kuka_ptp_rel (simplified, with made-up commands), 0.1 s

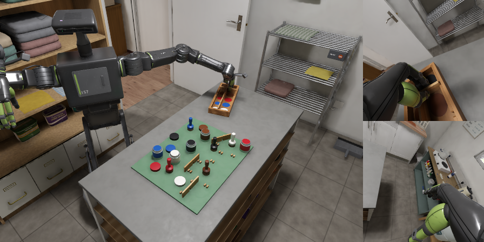R joints 125 64 -80 113 -87 98 -130, 410 -270 381, 0 0 -100, 100 0 0, 96, tips 15 -12 123, 21 106 124, 4 106 125, -13 107 122, -28 104 102. L joints 94 109 -114 57 57 -76 101, 19 849 44, -6 5 -100, 79 -61 -8, 0, tips 14 -38 124, 25 -52 125, 6 -53 125, -10 -43 56, -22 -42 51. Torso joints 420. Base. Camera 1272 53 908, -74 26 -62, 34 94 0

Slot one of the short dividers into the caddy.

L: PTP_REL {A1 -0.10, A2 -0.02, A3 0.36, A4 0.10, A5 -0.11, A6 -0.27, A7 -0.04}
L: GRIP(2.7)
L: SET_thumb({thumb_x 0.0, thumb_y 2.4, thumb_z 0.2})
L: SET_index({index_x 0.5, index_y -2.2, index_z 0.3})
L: SET_middle({middle_x 0.7, middle_y -2.2, middle_z 0.3})
